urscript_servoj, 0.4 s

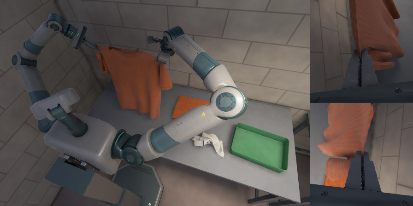R joints 149 50 -118 109 -51 62 -43, 558 -183 737, 35 45 -82, 92 0 40, 3. L joints 117 53 -74 108 113 -85 -33, 562 204 736, 35 -45 -82, -92 0 -39, 3. Torso joints 924. Base. Camera -109 -467 1342, 51 27 -81, 34 -94 -10
servoj([2.5942, 0.8657, -2.0667, 1.9007, -0.8940, 1.0863, -0.7532]) # right
rq_move(250) # right
servoj([2.0358, 0.9325, -1.2906, 1.8765, 1.9682, -1.4811, -0.5739]) # left
rq_move(249) # left
set_torso([0.924])
set_base([0.000, 0.000, 0.0000])

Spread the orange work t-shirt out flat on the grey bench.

servoj([2.6140, 0.8742, -2.0759, 1.9241, -0.9052, 1.0840, -0.7126]) # right
rq_move(255) # right
servoj([2.0311, 0.9245, -1.2890, 1.8711, 1.9612, -1.4778, -0.5946]) # left
rq_move(255) # left
